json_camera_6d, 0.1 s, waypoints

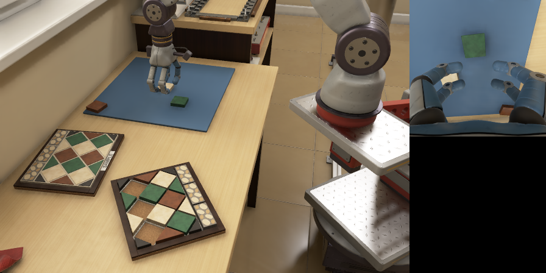R -122 -152 1250, 1 82 58, -33 55 -77, 48, tips 18 -32 131, 18 32 130, -18 32 130, -18 -32 130. Base. Camera 670, 0 -81 -59
{"arm": {"position": [-0.122, -0.152, 1.250], "rotation": [0.945, 0.177, -0.274, -0.326, 0.551, -0.768], "gripper": 0.048, "thumb": [0.018, -0.032, 0.131], "index": [0.018, 0.032, 0.130], "middle": [-0.018, 0.032, 0.130], "ring": [-0.018, -0.032, 0.130]}, "base": [0.000, 0.000, 0.000]}

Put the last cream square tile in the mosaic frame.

{"arm": {"position": [-0.130, -0.178, 1.293], "rotation": [0.945, 0.180, -0.272, -0.326, 0.555, -0.765], "gripper": 0.047, "thumb": [0.018, -0.032, 0.131], "index": [0.018, 0.032, 0.130], "middle": [-0.018, 0.032, 0.130], "ring": [-0.018, -0.032, 0.130]}, "base": [0.000, 0.000, 0.000]}
